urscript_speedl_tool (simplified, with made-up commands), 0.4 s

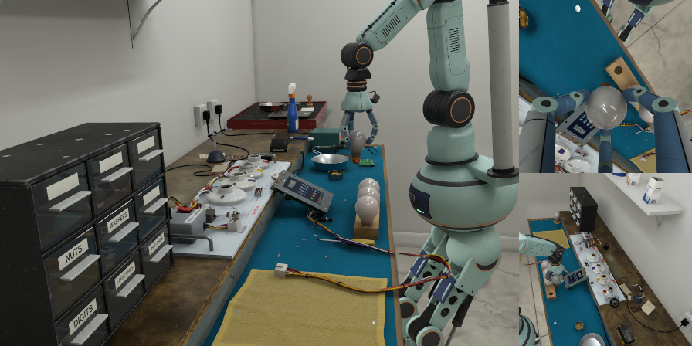R 283 320 1499, 0 100 0, 15 0 -99, 55, tips 0 -34 146, 31 18 146, -32 18 146. Base. Camera 1385, -1 27 96, 100 4 0

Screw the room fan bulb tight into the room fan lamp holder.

speedl(in_tool([-0.179, -0.157, -0.073, 0.00, 0.00, -0.74]), a=5)
rq_move(182)
set_thumb([0.000, 0.000, 0.000])
set_index([0.000, 0.000, 0.000])
set_middle([0.000, 0.000, 0.000])
set_base([0.000, 0.000, 0.000])
